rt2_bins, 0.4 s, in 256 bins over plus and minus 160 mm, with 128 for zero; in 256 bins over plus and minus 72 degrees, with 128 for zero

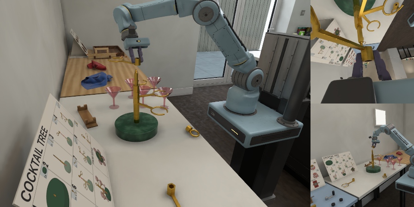R 612 -49 324, -7 54 -84, -99 -13 -1, 24. Camera 797 760 524, -30 -85 -43, -95 31 3

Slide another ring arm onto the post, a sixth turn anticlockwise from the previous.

0 131 134 126 128 128 128 255
